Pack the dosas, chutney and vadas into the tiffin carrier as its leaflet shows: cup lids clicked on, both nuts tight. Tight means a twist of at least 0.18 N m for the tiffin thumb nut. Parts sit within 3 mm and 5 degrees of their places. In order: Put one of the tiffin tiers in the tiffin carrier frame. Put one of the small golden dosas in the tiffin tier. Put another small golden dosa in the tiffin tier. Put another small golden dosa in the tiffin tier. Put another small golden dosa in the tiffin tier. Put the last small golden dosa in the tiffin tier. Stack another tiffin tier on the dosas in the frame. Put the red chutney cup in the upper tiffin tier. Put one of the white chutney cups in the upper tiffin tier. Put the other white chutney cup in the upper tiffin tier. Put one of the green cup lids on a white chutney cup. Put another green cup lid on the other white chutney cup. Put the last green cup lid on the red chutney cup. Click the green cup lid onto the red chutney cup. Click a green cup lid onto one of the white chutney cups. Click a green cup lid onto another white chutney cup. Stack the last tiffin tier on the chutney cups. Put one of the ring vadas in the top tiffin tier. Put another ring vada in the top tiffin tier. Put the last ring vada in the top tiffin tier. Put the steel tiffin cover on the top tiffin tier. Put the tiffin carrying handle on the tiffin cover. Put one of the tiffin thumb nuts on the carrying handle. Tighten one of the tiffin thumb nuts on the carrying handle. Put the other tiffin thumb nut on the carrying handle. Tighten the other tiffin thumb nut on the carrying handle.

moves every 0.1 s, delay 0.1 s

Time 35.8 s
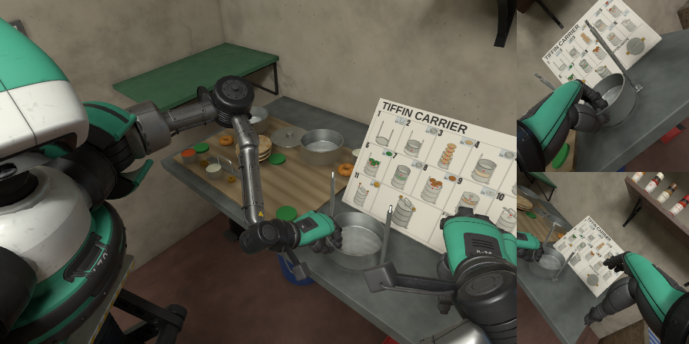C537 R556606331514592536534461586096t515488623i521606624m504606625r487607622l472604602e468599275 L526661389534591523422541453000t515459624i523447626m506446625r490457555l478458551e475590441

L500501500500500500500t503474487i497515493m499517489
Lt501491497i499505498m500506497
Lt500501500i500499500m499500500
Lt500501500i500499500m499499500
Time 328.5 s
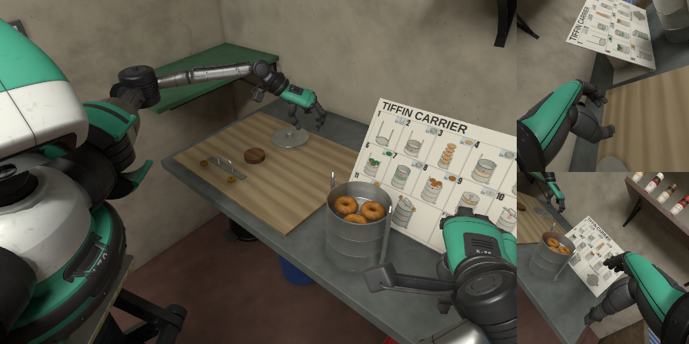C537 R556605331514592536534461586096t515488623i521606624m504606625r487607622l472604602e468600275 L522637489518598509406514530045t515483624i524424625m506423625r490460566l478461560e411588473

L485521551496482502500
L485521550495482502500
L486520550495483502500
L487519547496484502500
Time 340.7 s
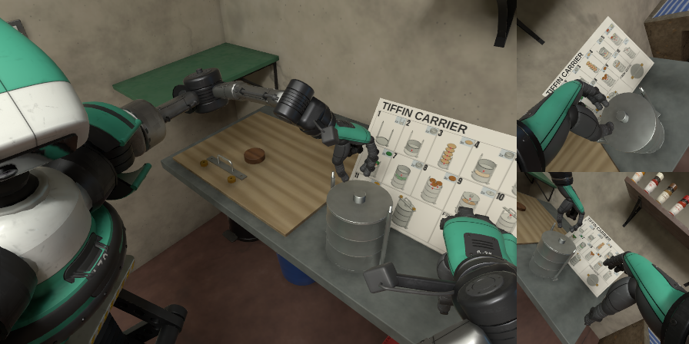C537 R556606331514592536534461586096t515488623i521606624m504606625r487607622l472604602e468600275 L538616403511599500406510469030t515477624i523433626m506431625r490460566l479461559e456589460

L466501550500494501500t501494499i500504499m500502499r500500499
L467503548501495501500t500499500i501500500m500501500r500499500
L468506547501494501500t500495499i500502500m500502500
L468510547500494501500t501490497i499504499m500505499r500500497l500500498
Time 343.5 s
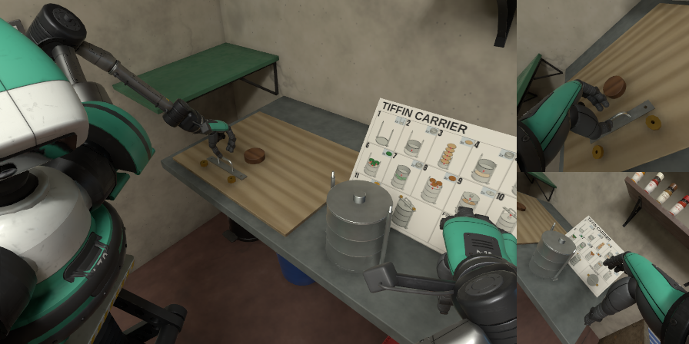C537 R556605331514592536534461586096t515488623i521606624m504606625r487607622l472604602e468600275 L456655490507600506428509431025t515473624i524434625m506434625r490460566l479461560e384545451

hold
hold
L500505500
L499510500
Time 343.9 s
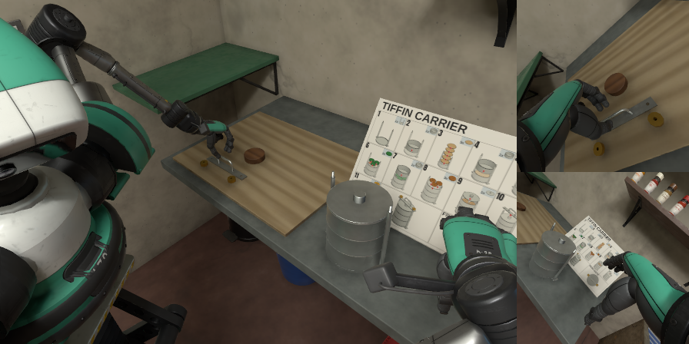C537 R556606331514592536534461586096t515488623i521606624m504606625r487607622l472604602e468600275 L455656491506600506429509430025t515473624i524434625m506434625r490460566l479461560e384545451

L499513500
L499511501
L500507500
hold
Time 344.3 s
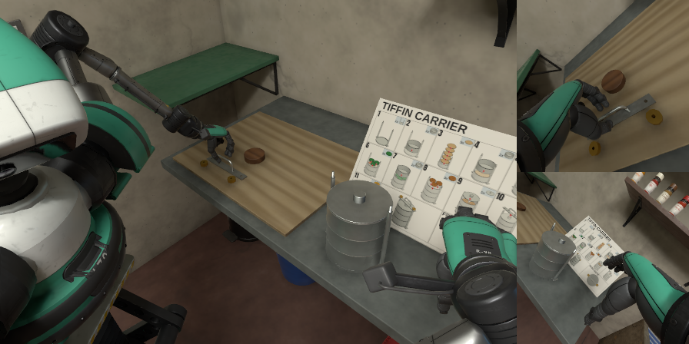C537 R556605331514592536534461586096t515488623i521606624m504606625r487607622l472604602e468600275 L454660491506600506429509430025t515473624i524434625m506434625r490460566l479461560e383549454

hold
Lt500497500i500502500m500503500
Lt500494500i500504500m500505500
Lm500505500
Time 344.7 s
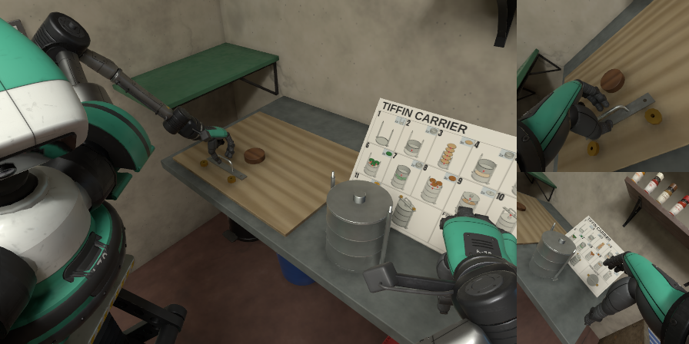C537 R556605331514592536534461586096t515488623i521606624m504606625r487607622l472604602e468600275 L455661491506600506429509430024t515472624i524434625m506434625r490460566l479461560e383550455

Lt500495500i500504500m500506500
Lt500496500i500504500m500506500
Lt500496500i500504500m500506500
Lt500496500i500504500m500506500
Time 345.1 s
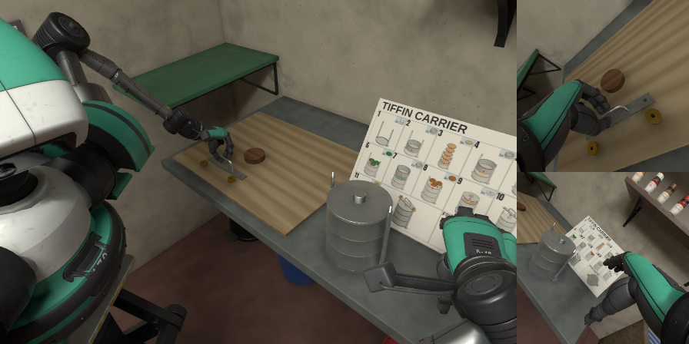C537 R556605331514592536534461586096t515488623i521606624m504606625r487607622l472604602e468600275 L455661491506600506429509430011t515466624i524440625m506442626r490460566l479461560e383550454

Lt500496500i500504500m500501499
Lt500500499i500504500
Lt500500499i500505500
Lt500496499i499501500m500503499
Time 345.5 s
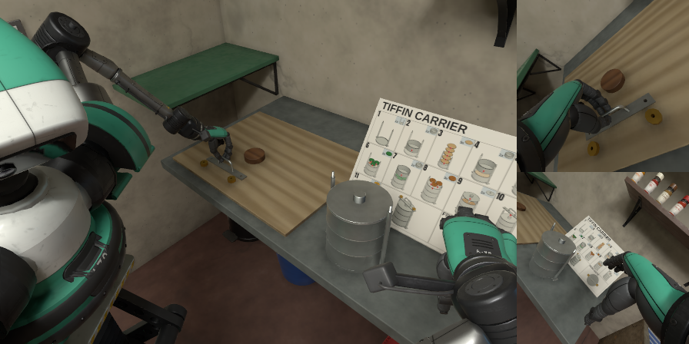C537 R556605331514592536534461586096t515488623i521606624m504606625r487607622l472604602e468600275 L455661491506600506429509430006t515464625i524444625m506444626r490460566l479461560e383550454

Lt501490498i499502499m500505499r500500498l500500498
L500499500t501487496i499503498m499506498r500500497l501500497
L499495500t501488496
L500492500i499504498r500500497l501499497
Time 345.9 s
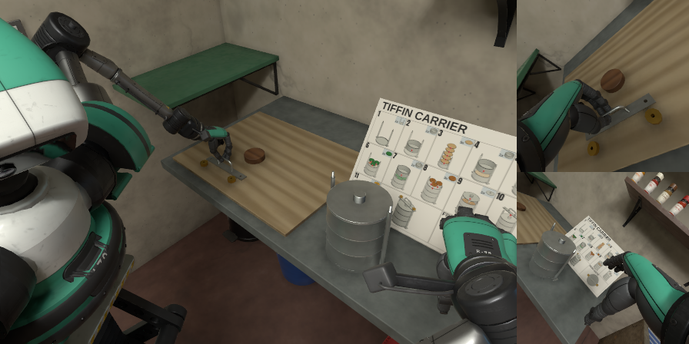C537 R556605331514592536534461586096t515488623i521606624m504606625r487607622l472604602e468600275 L454661491506600506429509430004t515463624i524444625m507445626r490460564l479461558e383550454

L500490500t501490497i499505498m500506497r500500497
L500490500r500500497l500500498
L499493500r500500497l500500498
hold
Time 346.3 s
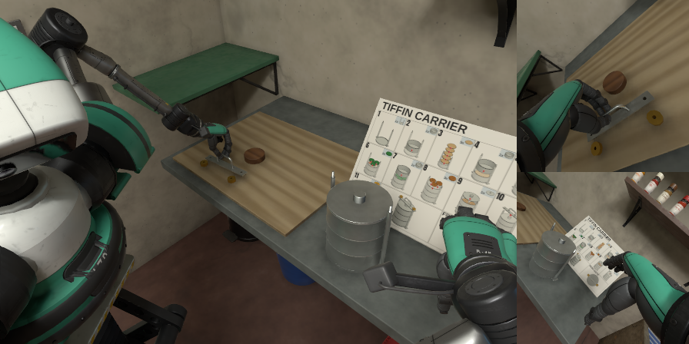C537 R556605331514592536534461586096t515488623i521606624m504606625r487607622l472604602e468600275 L454658491506600506429509430003t515462624i524444625m506445625r490460561l479460555e383547452

L500499500t500490497r500499497l500499498
hold
L501498501
L506494503r499499499l500499498
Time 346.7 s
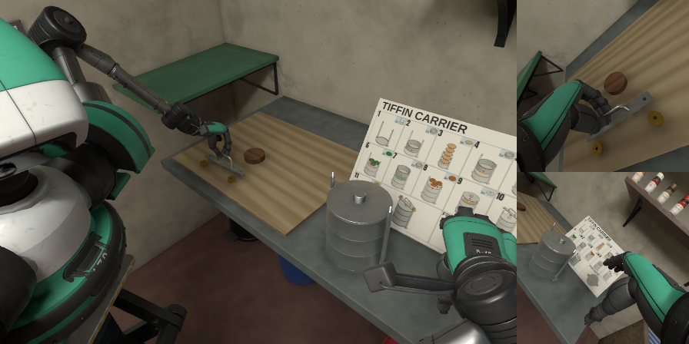C537 R556605331514592536534461586096t515488623i521606624m504606625r487607622l472604602e468600275 L454657491506600506429509430003t515462624i524444625m506445625r491459558l479460553e383546452

L512488507
L521480511
L529474514r500499499
L536471509
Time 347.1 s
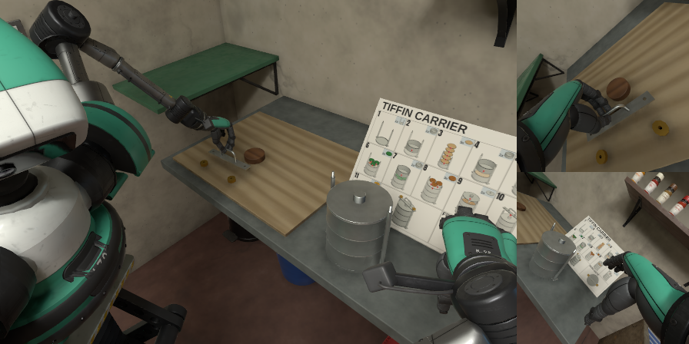C537 R556605331514592536534461586096t515488623i521606624m504606625r487607622l472604602e468600275 L459653494506600506429509430003t515463624i524444625m506445625r490458557l478459551e388543452

L540470501501501500500
L543470493501502500500e529483490
L544470488500503499500e517491494
L543470483500503499500e508496497
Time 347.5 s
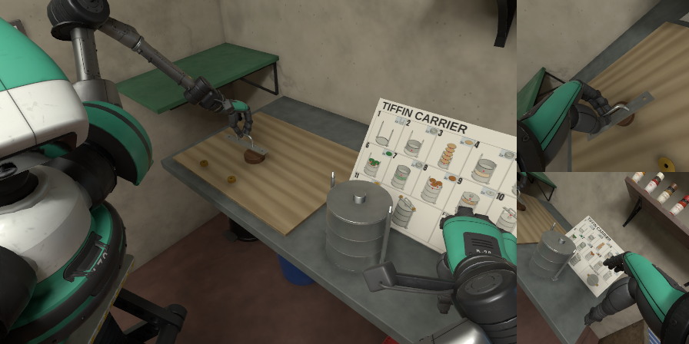C537 R556606331514592536534461586096t515488623i521606624m504606625r487607622l472604602e468600275 L475641495506600507428509431003t515462624i524444625m506445625r490458556l478459551e403534448

L541471478500503499500e506497497
L537472470e500501500
L533473462500503500500e492508507
L527475456500503500500e486516515
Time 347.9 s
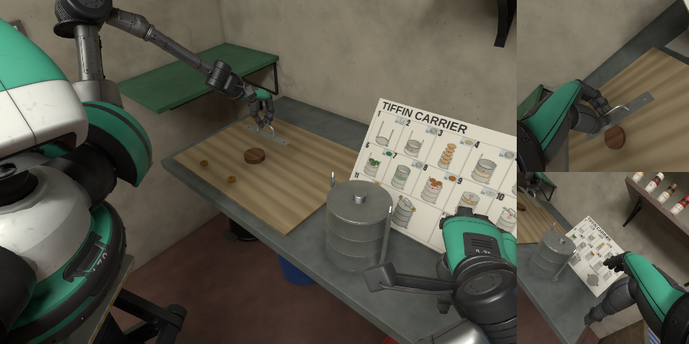C537 R556606331514592536534461586096t515488623i521606624m504606625r487607622l472604602e468600275 L492629486507600506425509434003t515462624i524444625m506445625r490458556l478459551e406532447

L523477454499503500500e487522520
L521478452499503499500e493527523
L521478452500503500500e502531526
L521478452500503500500e512529524
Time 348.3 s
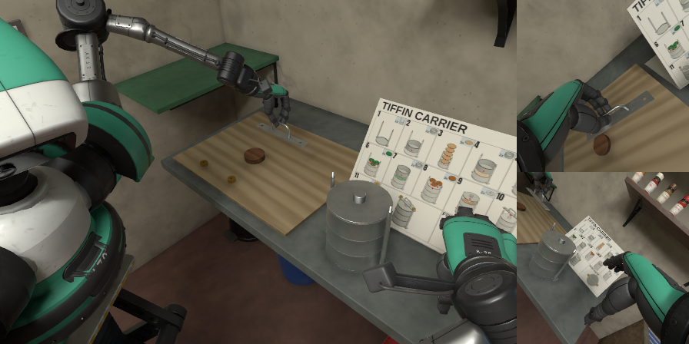C537 R556605331514592536534461586096t515488623i521606624m504606625r487607622l472604602e468600275 L503620468507600506423509437003t515463624i524444625m506445625r490458556l478459551e401540454

L521478452500503500500e523519517
L522481451e532510510
L523484451500502500500e540506505
L526491451e546504501
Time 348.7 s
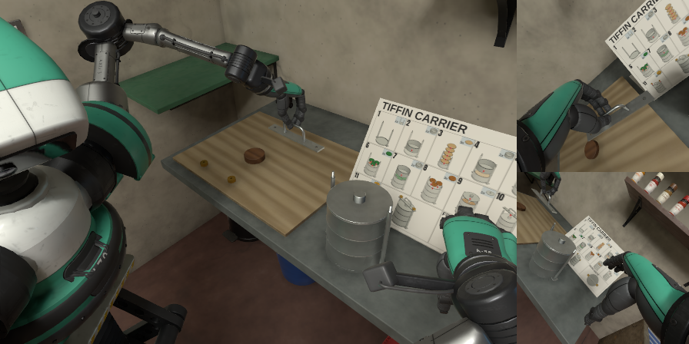C537 R556605331514592536534461586096t515488623i521606624m504606625r487607622l472604602e468599275 L511611448507600506420510440003t515463624i524444625m506445625r490458556l478459551e410548462

L528494452e549497493
L529498452e549487482
L530499452e547479471
L530500451e545477464
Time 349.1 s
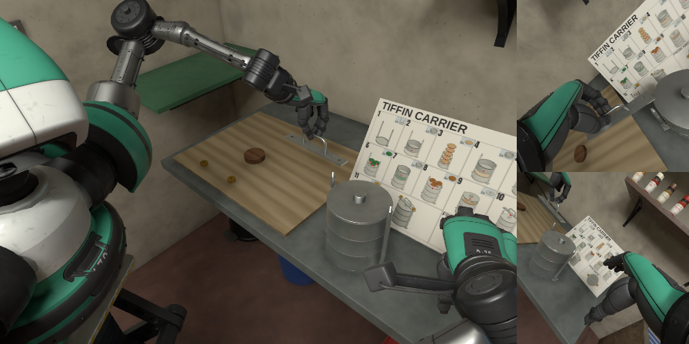C537 R556606331514592536534461586096t515488623i521606624m504606625r487607622l472604602e468600275 L522609428506600506420509441003t515463624i524444625m506445625r490458556l478459551e430547459

L530500450e543484464
L529501452e543499471
L527501457e540510478
L521500467m499507497r500499500e531513486
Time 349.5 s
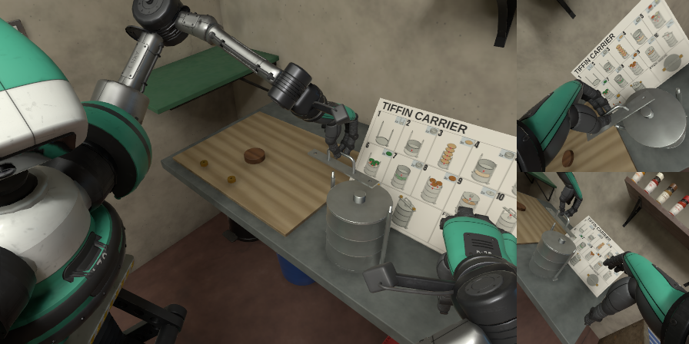C537 R556606331514592536534461586096t515488623i521606624m504606625r487607622l472604602e468600275 L535610408506600506420509441003t515463624i524444625m506445625r490458556l478459551e448541445

L514499477e521511491
L506499489e510506496
L502499496
hold
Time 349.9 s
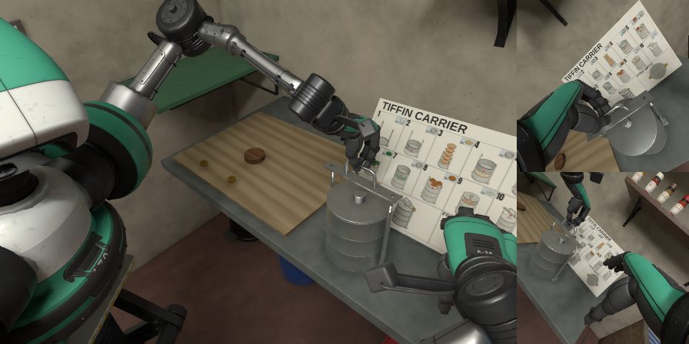C537 R556606331514592536534461586096t515488623i521606624m504606625r487607622l472604602e468600275 L541610398507600506420509441003t515463625i524444625m506446625r490457556l478459551e458545441

hold
L500501499499503501500
L500503498499506502500
L500504498499505502500
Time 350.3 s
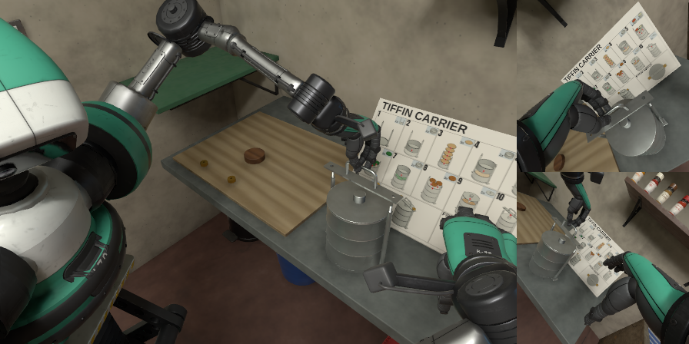C537 R556606331514592536534461586096t515488623i521606624m504606625r487607622l472604602e468600275 L541610398507600505419508442003t515463625i524444625m506446625r490457556l478459551e458546441

L500504499499503501500
hold
hold
hold
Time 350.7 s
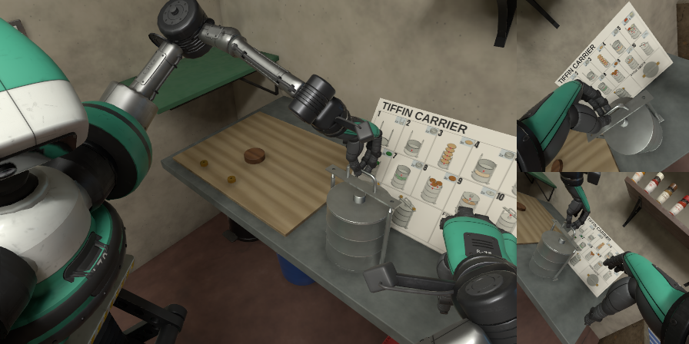C537 R556606331514592536534461586096t515488623i521606624m504606625r487607622l472604602e468600275 L542612398505600504416506447003t515463625i524444625m506446625r490457556l478459551e458547442

L499499500501500500500
L499499500501499501500
hold
L500500500
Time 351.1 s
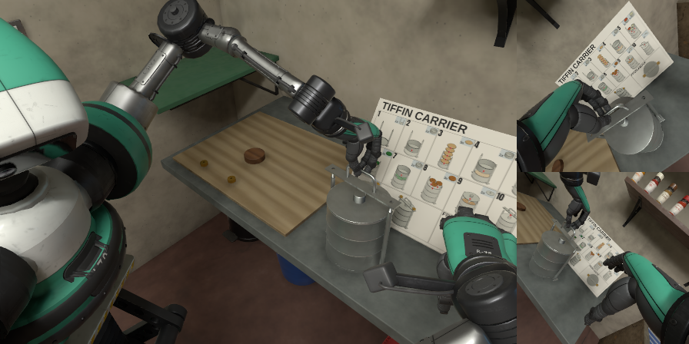C537 R556605331514592536534461586096t515488623i521606624m504606625r487607622l472604602e468600275 L541612398504600504416506446003t515463625i524444625m506446625r490457556l478459551e458546441

L500502500
L500504500
L500506500
L500506500
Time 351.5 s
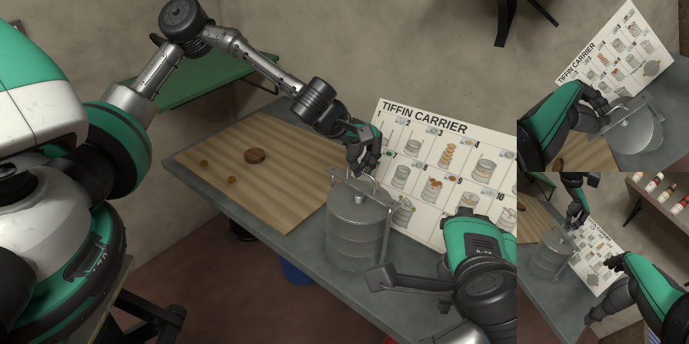C537 R556605331514592536534461586096t515488623i521606624m504606625r487607622l472604602e468600275 L541613398504600504416506446003t515463625i524444625m506446625r490457556l478459551e459547441

hold
Lt499490497m500507496
hold
hold
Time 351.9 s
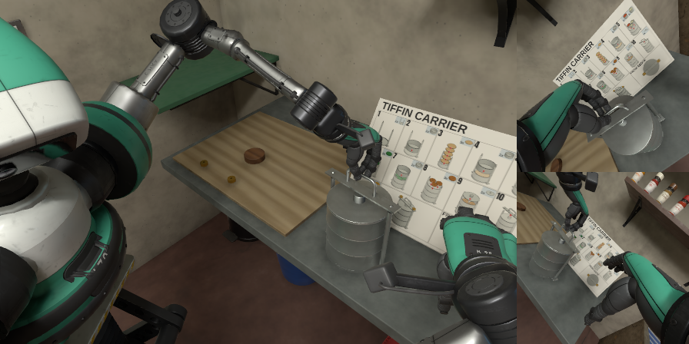C537 R556606331514592536534461586096t515488623i521606624m504606625r487607622l472604602e468600275 L542615398504600504416506446003t515463625i524444625m506446625r490457556l478459551e459547441

L499502499
L499505499
L499507500
L499506500
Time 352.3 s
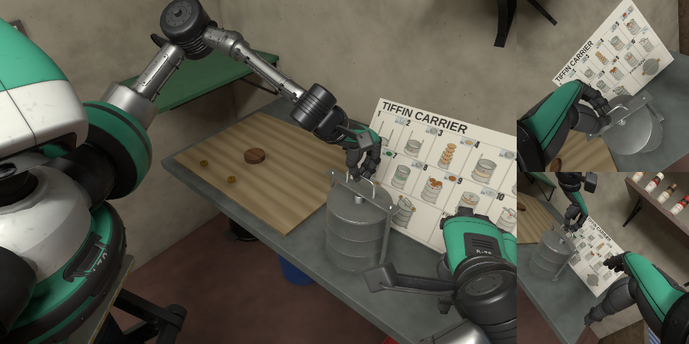C537 R556605331514592536534461586096t515488623i521606624m504606625r487607622l472604602e468600275 L541616397504600504416506446003t515463625i524445625m506446625r490457556l478459551e460547441

hold
L499501500t500492498i499503499m500504498
Lt500497500i500501500m500501500
Lt500501500i500499500m500499500
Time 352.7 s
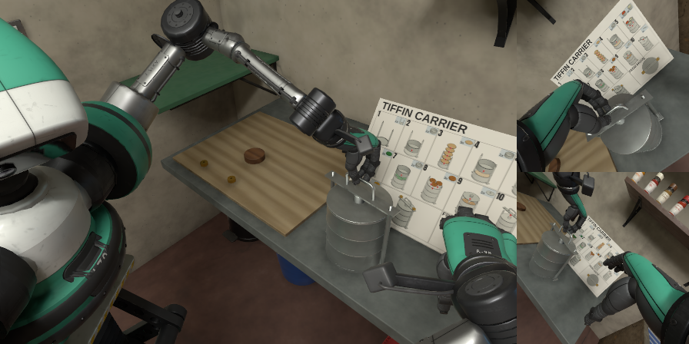C537 R556605331514592536534461586096t515488623i521606624m504606625r487607622l472604602e468600275 L541618397504600504416506446003t515463625i524445625m506446625r490457556l478459551e460548441

Lt500501500i500499500m500499500
Lt500502500i500498500m500498500
Lt500502500i500497500m500498500
Lt500505499i500494500m500494500r500501501l500501501
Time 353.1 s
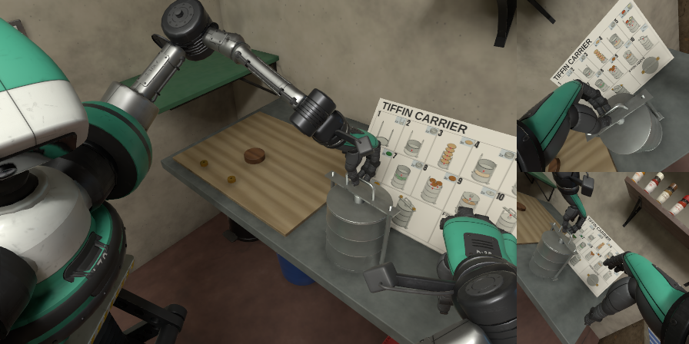C537 R556606331514592536534461586096t515488623i521606624m504606625r487607622l472604602e468600275 L541618398504600504416506446008t515465625i524443625m507444625r490457556l478459551e460548441

Lt500507499i500493500m500492500r500502504l501502503
Lt500505499m500493500r500501503l500502505
Lr500501506
Lr500501505l500500502
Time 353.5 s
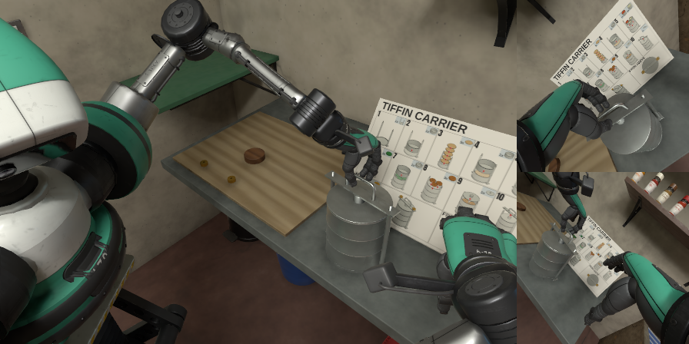C537 R556605331514592536534461586096t515488623i521606624m504606625r487607622l472604602e468600275 L541618397504600504416506446021t515472624i524435625m507436625r490459560l478461555e460548441

Lr500501505l501500502
Lr500500502
Lr500500502l500500502
Ll500500502
L500498500
L500491500l500500502
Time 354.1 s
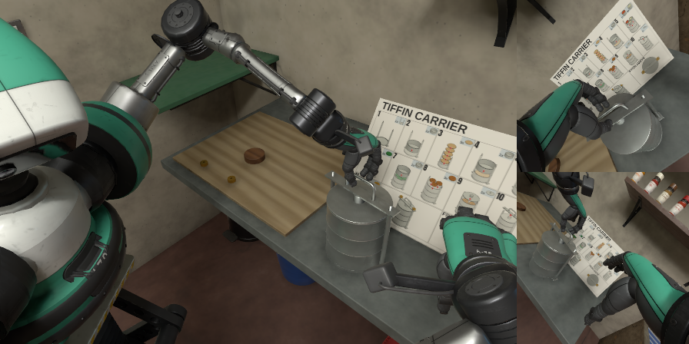C537 R556605331514592536534461586096t515488623i521606624m504606625r487607622l472604602e468600275 L541618397504600504416506446022t515472624i524435625m507435625r490460566l478461558e460548441

L499483501t500503500i500496500m500496500
L495480508t500509500i500491500m500491500
L490482519500501500500
L484489534
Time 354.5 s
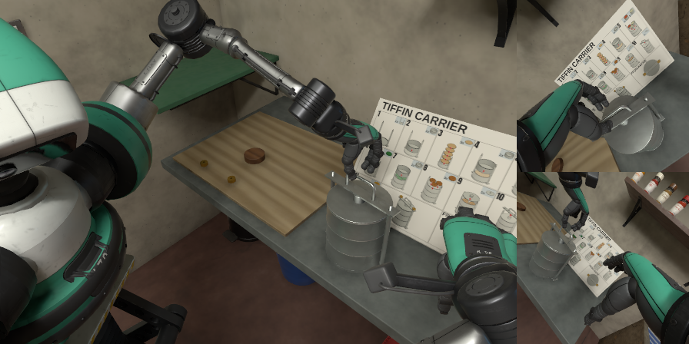C537 R556606331514592536534461586096t515488623i521606624m504606625r487607622l472604602e468600275 L541613398504600504416506446030t515475624i524431625m507431625r490460566l478461560e458547442

L479495545500502500500
L475500550
L475502550500502501500
L476506549e465557540
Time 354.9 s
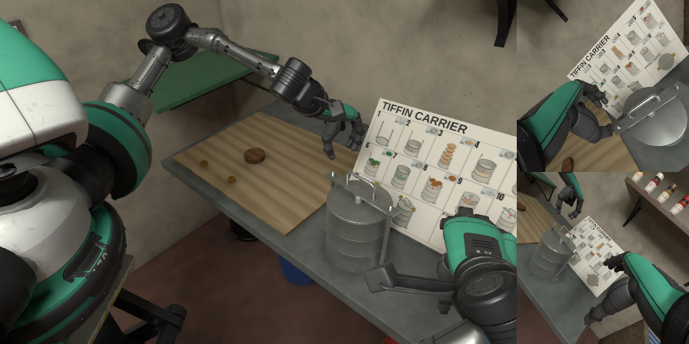C537 R556606331514592536534461586096t515488623i521606624m504606625r487607622l472604602e468600275 L533610415505600504415506448040t515481624i524426625m507426625r490460566l478461560e445554457

L477509547500501501500
L479514542500502501500
L481517538e483599507
L481522538501501501500e480588495
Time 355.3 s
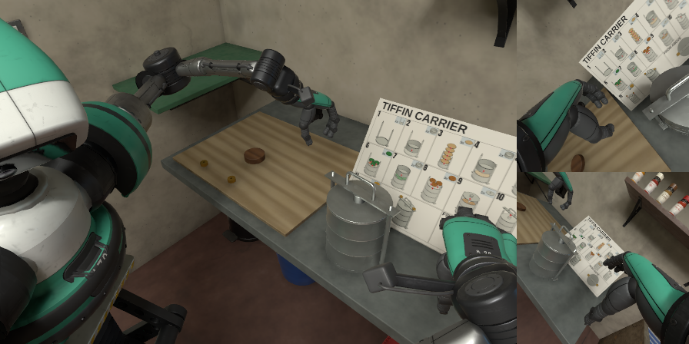C537 R556605331514592536534461586096t515488623i521606624m504606625r487607622l472604602e468600275 L523613434505600503414506450040t515481624i524426625m507426625r490460566l478461560e432584471

L479525543501501501500e471572489
L477527545
L475529545501501501500
L472529541
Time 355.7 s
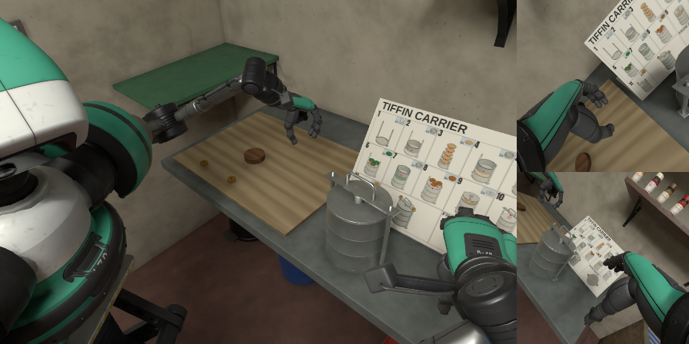C537 R556606331514592536534461586096t515488623i521606624m504606625r487607622l472604602e468600275 L515622450504600502412505452040t515481624i524426625m507426625r490460566l478461560e422617467

L467530535501501501500
L461530527501501500500
L456529519500502500500
L453528512e450520470
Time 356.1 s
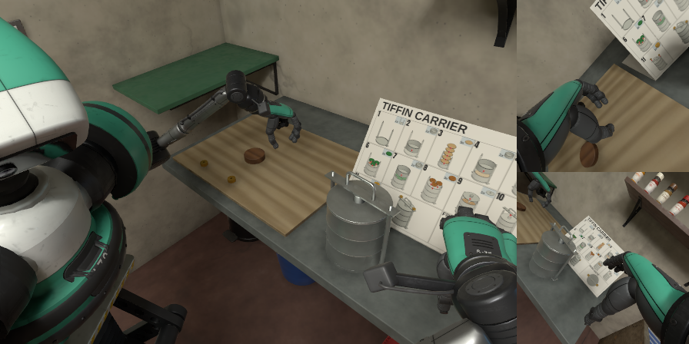C537 R556606331514592536534461586096t515488623i521606624m504606625r487607622l472604602e468600275 L502635465504600502412505454040t515481624i524426625m507426625r490460566l478461560e406632458

L452528508500501501500
L452528507500501501500
L452527506500502501500
L453526506
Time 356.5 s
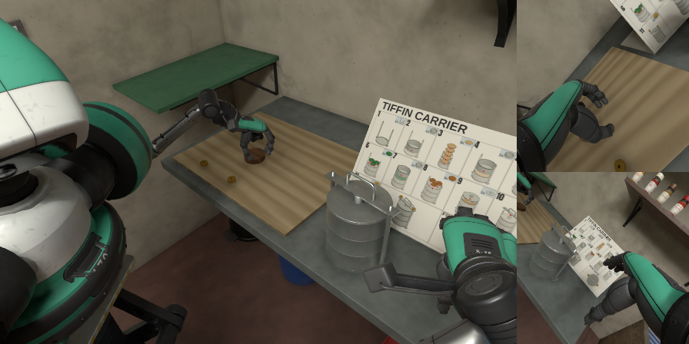C537 R556605331514592536534461586096t515488623i521606624m504606625r487607622l472604602e468600275 L482646468504600502411505455040t515481624i524426625m507426625r490460566l478461560e385640443

L456525506
L464521505499501500500
L474515503
L485509502
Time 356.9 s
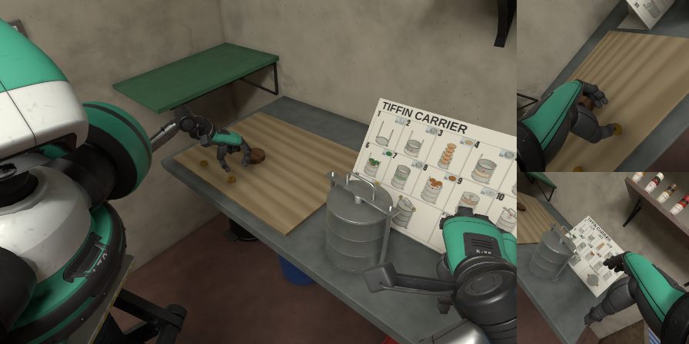C537 R556605331514592536534461586096t515488623i521606624m504606625r487607622l472604602e468600275 L465656471504600502410504457040t515481624i524426625m507426625r490460566l478461560e370640426

hold
hold
hold
hold
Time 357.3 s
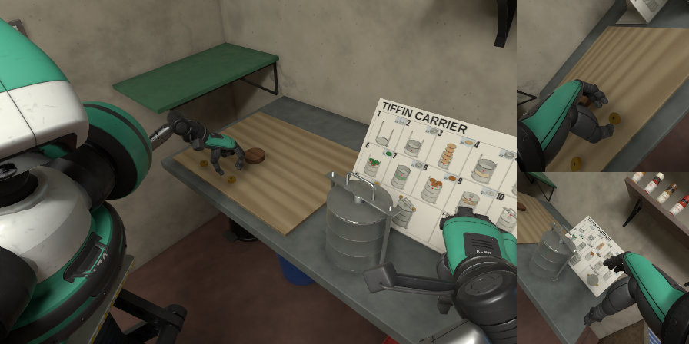C537 R556605331514592536534461586096t515488623i521606624m504606625r487607622l472604602e468600275 L461659471504600501410504457040t515481624i524426625m507426625r490460566l478461560e367639423

L499507500
L498514500500501500500
L498517501
L498516500
